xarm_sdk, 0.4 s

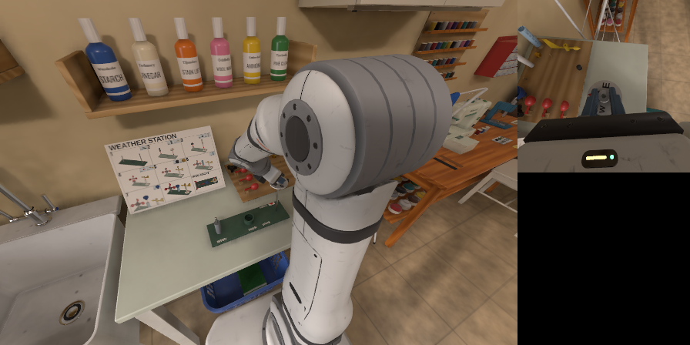R 448 -132 200, 18 -62 -77, -96 -27 -1, 20. Base. Camera 3 120 660, 71 -27 -65, -36 -93 0
arm.set_servo_cartesian([448.2, -131.6, 200.5, -179.6, -40.0, -74.8])
arm.set_gripper_position(155)
base.move(0.0, 0.0, 0.0)

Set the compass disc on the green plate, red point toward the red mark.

arm.set_servo_cartesian([447.3, -131.3, 194.4, -179.6, -40.0, -74.7])
arm.set_gripper_position(1)
base.move(0.1, 0.0, 0.0)
